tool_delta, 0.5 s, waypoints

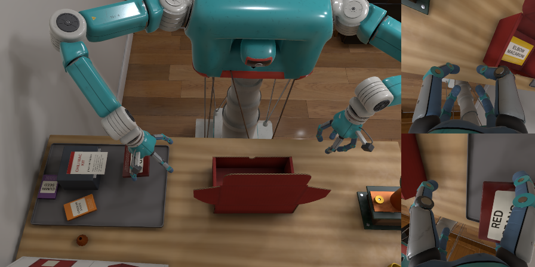R -140 996 513, 34 94 2, -68 23 70, 126, tips 0 -72 122, 90 0 112, 0 92 111, -65 0 124. L 381 931 525, -22 97 -10, -42 -19 -89, 45, tips 0 29 123, 29 0 123, 0 -29 123, -29 0 123. Base. Camera 1899, 0 86 51, 100 0 0

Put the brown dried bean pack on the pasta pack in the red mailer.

R414430489488489455500t500500500i483500509m500485509r500500500 L500500500500500500499t500500500i500500500m500500500r500500500 B500500500
